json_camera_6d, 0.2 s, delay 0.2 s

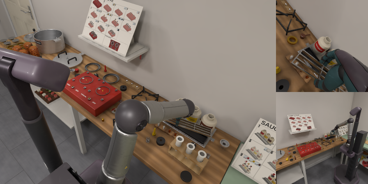R 222 155 1048, -5 76 65, 33 -60 73, 46, tips 15 17 125, 23 78 125, 6 78 126, -10 43 56, -22 42 51. Base. Camera 942, 5 -76 -65
{"arm": {"position": [0.222, 0.155, 1.048], "rotation": [-0.943, -0.252, 0.220, 0.330, -0.596, 0.732], "gripper": 0.046, "thumb": [0.015, 0.017, 0.125], "index": [0.023, 0.078, 0.125], "middle": [0.006, 0.078, 0.126], "ring": [-0.010, 0.043, 0.056], "little": [-0.022, 0.042, 0.051]}, "base": [0.000, 0.000, 0.000]}

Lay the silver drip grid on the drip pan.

{"arm": {"position": [0.252, 0.146, 1.146], "rotation": [-0.788, -0.428, 0.442, 0.613, -0.490, 0.619], "gripper": 0.031, "thumb": [0.018, 0.052, 0.113], "index": [0.022, 0.058, 0.122], "middle": [0.005, 0.059, 0.120], "ring": [-0.010, 0.043, 0.056], "little": [-0.022, 0.042, 0.051]}, "base": [0.000, 0.000, 0.000]}
